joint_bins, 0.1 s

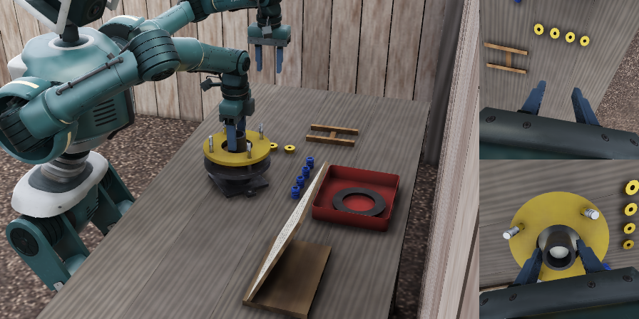R joints 121 -15 -116 81 -52 66 -100, 371 143 128, 0 0 -100, -1 100 0, 58. L joints 121 82 -102 108 -80 106 -63, 371 421 212, 0 0 -100, -100 -1 0, 46. Torso joints 381. Base. Camera 861 -1167 898, -30 81 -51, 94 33 -3

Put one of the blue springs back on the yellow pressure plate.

132 130 133 126 130 135 127 135 125 121 128 128 130 124 143 92 128 128 128 128
